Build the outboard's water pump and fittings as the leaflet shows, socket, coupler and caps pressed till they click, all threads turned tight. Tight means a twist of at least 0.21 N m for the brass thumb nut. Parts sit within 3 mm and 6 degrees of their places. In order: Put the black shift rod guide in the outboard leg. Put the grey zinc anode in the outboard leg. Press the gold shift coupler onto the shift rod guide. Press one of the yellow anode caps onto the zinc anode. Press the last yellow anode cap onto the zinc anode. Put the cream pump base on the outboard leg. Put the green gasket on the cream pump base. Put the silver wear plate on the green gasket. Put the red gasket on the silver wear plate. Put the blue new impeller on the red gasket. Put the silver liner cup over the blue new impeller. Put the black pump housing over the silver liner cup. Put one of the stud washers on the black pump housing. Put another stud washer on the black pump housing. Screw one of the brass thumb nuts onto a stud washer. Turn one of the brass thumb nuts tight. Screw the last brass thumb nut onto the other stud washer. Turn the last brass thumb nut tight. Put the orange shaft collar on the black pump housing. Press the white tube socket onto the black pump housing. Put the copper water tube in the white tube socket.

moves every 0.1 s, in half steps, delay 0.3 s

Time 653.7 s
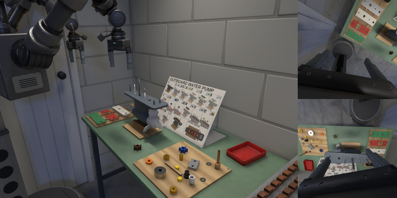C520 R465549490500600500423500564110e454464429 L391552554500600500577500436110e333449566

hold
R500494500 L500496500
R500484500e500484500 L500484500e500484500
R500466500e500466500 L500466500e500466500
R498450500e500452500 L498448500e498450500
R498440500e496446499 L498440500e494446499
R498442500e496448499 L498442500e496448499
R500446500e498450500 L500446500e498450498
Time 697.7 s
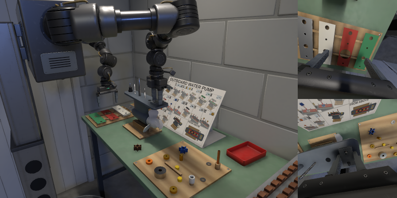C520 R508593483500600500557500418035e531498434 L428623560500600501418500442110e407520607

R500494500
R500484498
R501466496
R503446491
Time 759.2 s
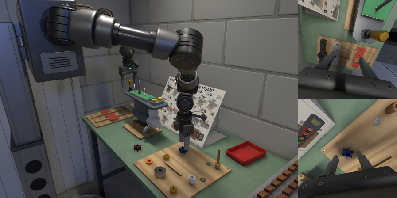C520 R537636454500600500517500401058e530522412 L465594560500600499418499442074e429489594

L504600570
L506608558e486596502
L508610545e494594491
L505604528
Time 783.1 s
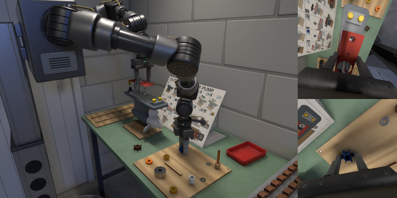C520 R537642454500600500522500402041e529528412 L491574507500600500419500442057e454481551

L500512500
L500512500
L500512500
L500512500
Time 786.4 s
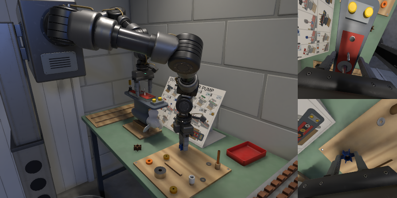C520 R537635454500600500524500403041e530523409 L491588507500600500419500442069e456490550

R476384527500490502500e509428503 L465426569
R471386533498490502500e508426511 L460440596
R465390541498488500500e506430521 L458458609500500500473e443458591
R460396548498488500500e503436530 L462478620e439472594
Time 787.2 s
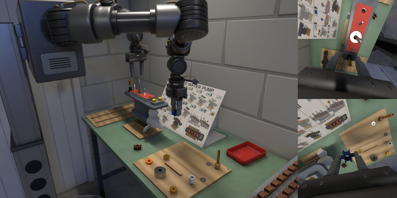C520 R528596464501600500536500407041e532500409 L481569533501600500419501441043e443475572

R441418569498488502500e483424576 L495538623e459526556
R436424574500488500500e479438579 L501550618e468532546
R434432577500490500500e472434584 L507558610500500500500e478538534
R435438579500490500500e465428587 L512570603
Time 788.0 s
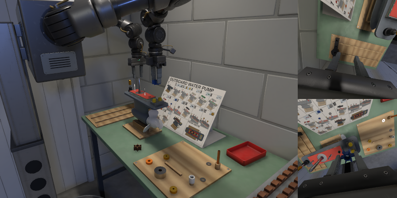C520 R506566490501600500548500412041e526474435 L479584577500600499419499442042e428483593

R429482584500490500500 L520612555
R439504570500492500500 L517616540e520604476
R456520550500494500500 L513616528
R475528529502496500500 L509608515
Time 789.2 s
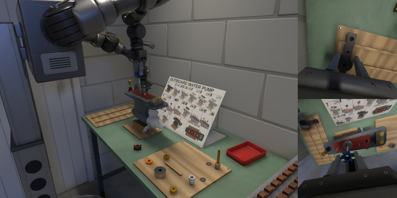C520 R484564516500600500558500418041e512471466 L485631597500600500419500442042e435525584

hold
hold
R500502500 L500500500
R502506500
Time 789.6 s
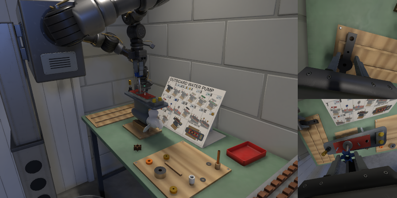C520 R484564516500600500558500418041e512471466 L485631597500600500419500442042e435525584

R502510500
R502512500
R500512500
R500512500
R498512500
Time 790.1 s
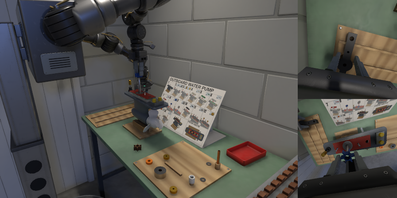C520 R485565516500600500558500418041e512472466 L485631597500600500419500441042e435525584

R500512498
R500512498
R500512500
R500512500500500502500
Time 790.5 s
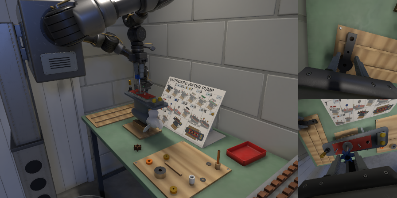C520 R485567516500600500558500418041e513473467 L485631597500600500419500441042e435525584

R500514500
R500514500
R500512500
R498512500
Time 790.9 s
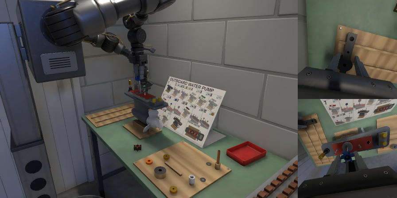C520 R485570516500600500558500418041e513475467 L485631597500600500419500442042e435525584

R498512500
R500512500
R500512500
R500512498
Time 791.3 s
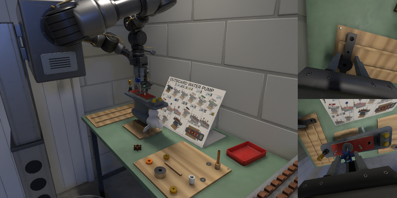C520 R485572516500600500558500418041e513477467 L485631597500600500419500442042e435525584

R500514498
R500512500
R500512500
R498512500e495502507
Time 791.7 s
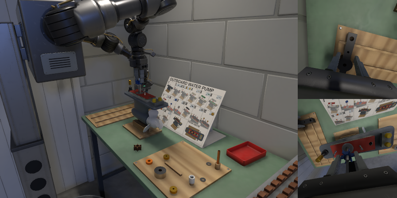C520 R485575516500600500558500418041e514479468 L485631597500600500419500441042e435525584

R500512500
R500512500
R500512500
R500514498
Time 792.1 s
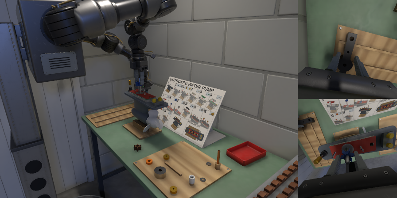C520 R485577516499600500558500418041e514481468 L485631597500600500419500441042e435525584

R500512500
R500512500
R500512500
R500512498
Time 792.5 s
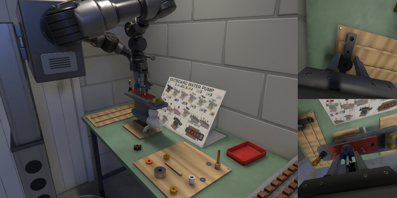C520 R485579516500600500558500418041e514482469 L485631597500600500419500441042e435525584

R500512500
R500512500
R500514500
R500514500
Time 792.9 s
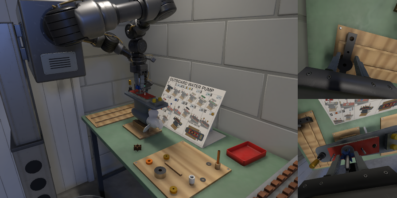C520 R485582516500600500558500418041e514484469 L485631597500600500419500441042e435525584

R500512500
R500512500
R500512500
R500514500
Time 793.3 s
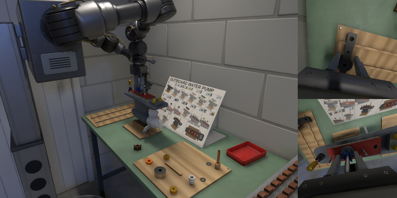C520 R485584516500600500558500418041e514486470 L485631597500600500419500441042e435525584

R500512500
hold
hold
R500500500
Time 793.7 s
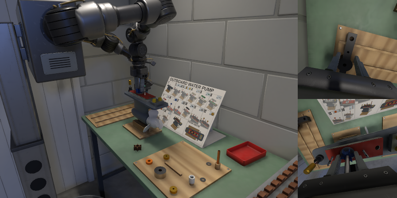C520 R485587516499600500558500418041e514488470 L485631597500600500419500441042e435525584

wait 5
R500500500500500500512
R500498500
hold
hold
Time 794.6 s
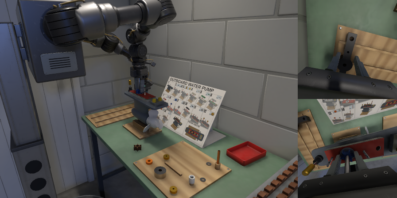C520 R485587516500600500558500418041e514488470 L485631597500600500419500442042e435525584

R500496498
R500486498
R500468500
R500444500
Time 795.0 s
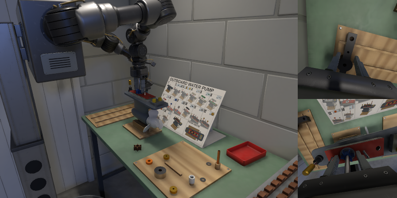C520 R485587516500600500558500418053e514488470 L485631597500600500419500441042e435525584

R500420500
R500400500
R503398493
R513416479
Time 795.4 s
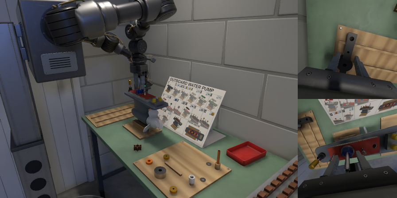C520 R485580516500600500558500418053e514484469 L485631597500600500419500441042e435525584

R527442459
R543478433e529476432
R553506411
R555530397
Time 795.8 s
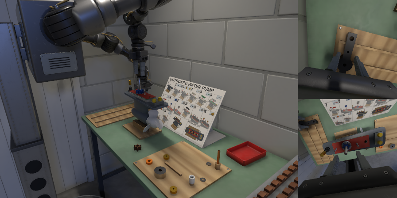C520 R486563513500600500558500418053e513472464 L485631597500600500419500441042e435525584

R550544392498500500511
R544554393
R540560395
R534566396e532546407
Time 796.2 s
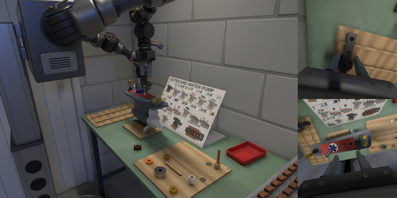C520 R496564497500600500558501418053e521470449 L485631597500600500419500442042e435525584

R532568395e526548406
R528570395e522552405
R524574394e517558402
R518576397e510562405
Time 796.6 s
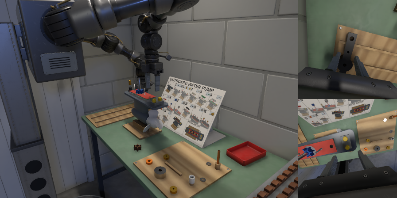C520 R503576477500600500558500418064e528478431 L485631597500600500419500441042e435525584

R516578396e503562402
R513578400
R511578401e489574392
R507580401e479578390
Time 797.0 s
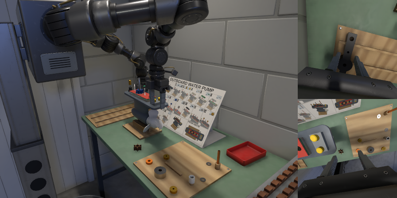C520 R508592455499600500558500419064e532492408 L485631597500600500419500442042e435525584

R503582400e471570393
R499584403e464564399
R495588405e457566404
R494588410
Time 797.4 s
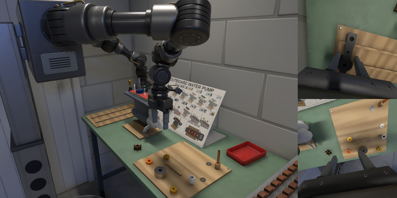C520 R510605439499600500558500419064e530502393 L485631597500600500419500441042e435525584

R492588418
R493580436
R493568461
R497550482
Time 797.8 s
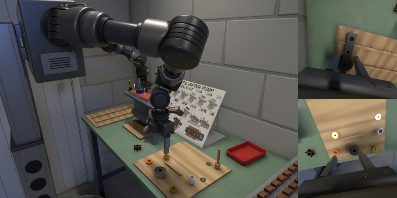C520 R509622421499600499558500419064e523514375 L485631597500600500419500441042e435525584

R497532496
hold
R498504500
hold
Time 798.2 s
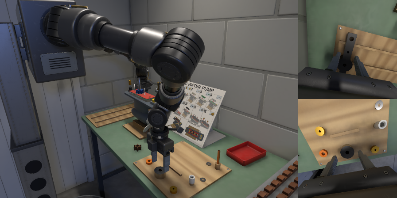C520 R508634414499600500558500419064e519521370 L485631597500600500419500441042e435525584

hold
hold
R502504502
R502508502
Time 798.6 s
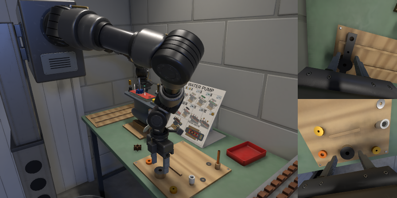C520 R508635414499600500558500419064e518522370 L485631597500600500419500441042e435525584

R500510502
R500510500500500498500
R500512500
R500512498
R500512500
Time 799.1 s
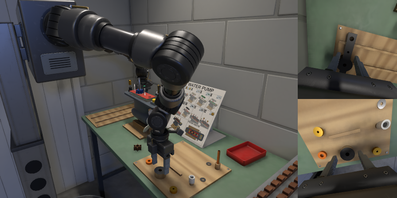C520 R508636415499600500558500419064e519523371 L485631597500600500419500442042e435525584

R500512500
R500512500
R500512500
R498512500
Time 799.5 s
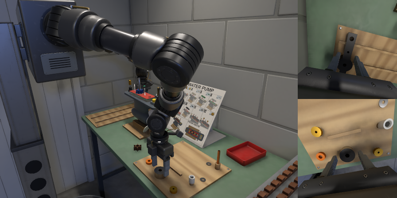C520 R508639414500600500558500418064e519524371 L485631597500600500419500442042e435525584

R498510500
R500508500
hold
hold
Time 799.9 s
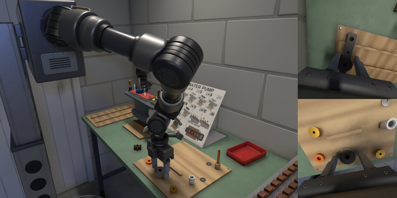C520 R508641414500600500558500419064e519526372 L485631597500600500419500441042e435525584

R500498500500500500474
hold
hold
hold
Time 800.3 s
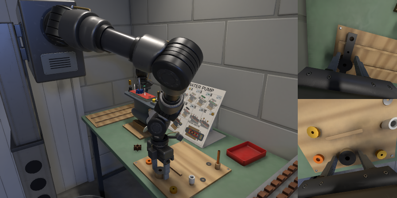C520 R508642415500600500558500419064e519526373 L485631597500600500419500441042e435525584

hold
hold
hold
hold
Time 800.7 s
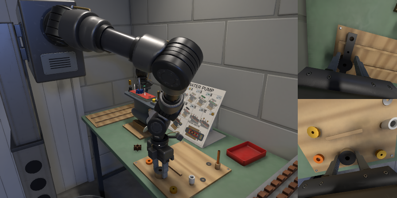C520 R508642414500600500558500419047e519526373 L485631597500600500419500441042e435525584

R500490500
R500478500
R501454504e502470489
R500432510e504460487
R502410524e509450494
R505398538e515448505
R508394555e525448528
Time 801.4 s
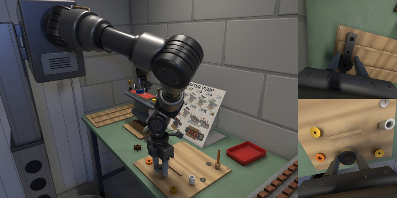C520 R508638415500600500558500418047e519524371 L485631597500600500419500441042e435525584

R508396566e530452545
R505400576e537450560
R504404581e537448573
R501410587500500502500e533446585
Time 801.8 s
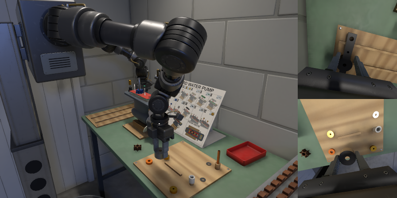C520 R509620421501600500558500418047e521514372 L485631597500600500419500442042e435525584

R498414592
R494420594
R493422599
R488426602e515438609
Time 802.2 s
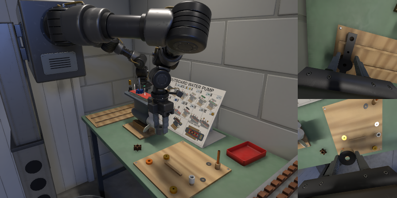C520 R510602435500600500558500418047e527505384 L485631597500600500419500441042e435525584

R483430600e506422613
R480432603e497422612
R478434603e490430605
R474438604
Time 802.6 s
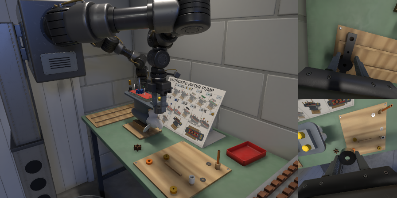C520 R509587453500600500558500418047e531494403 L485631597500600500419500441042e435525584

R472442605
R466444606
R462448606e467458601
R456452607e453444604
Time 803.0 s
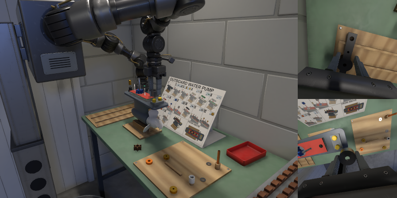C520 R504573475500600500558500418047e529479428 L485631597500600500419500441042e435525584

R452458606e447446603
R447466605e446462599
R446476597
R451494582
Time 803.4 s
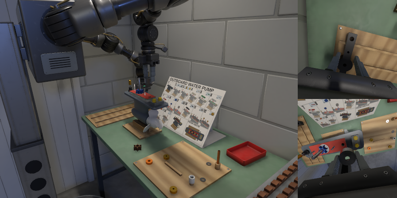C520 R498565493500600500558500418047e524472443 L485631597500600500419500441042e435525584

R462508560
R476520535
R490522514
R498516500
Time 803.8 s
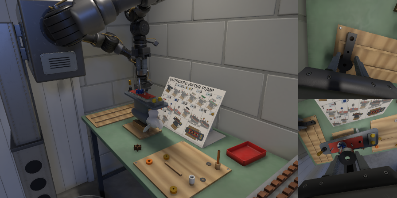C520 R488560511500600500558500418047e514468460 L485631597500600500419500441042e435525584

hold
R500500498
hold
hold
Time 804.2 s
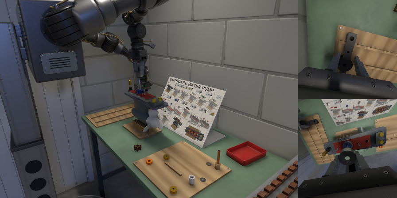C520 R485564516500600500558500418047e512471466 L485631597500600500419500442042e435525584

hold
hold
L500504500
L500508500
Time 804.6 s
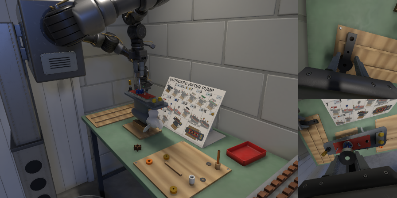C520 R485564516500600500558500418047e512471466 L485631597500600500419500441042e435525584

L500512498
L498512500e499520494
L498512500
L498512500
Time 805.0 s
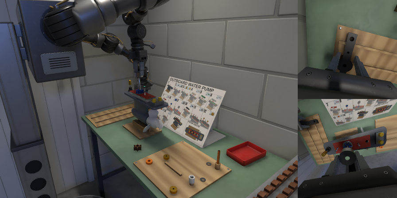C520 R485564516500600500558500418047e512471466 L485632597500600500419500441042e435526584

L500514500
L500514500
L500512500
L500512498
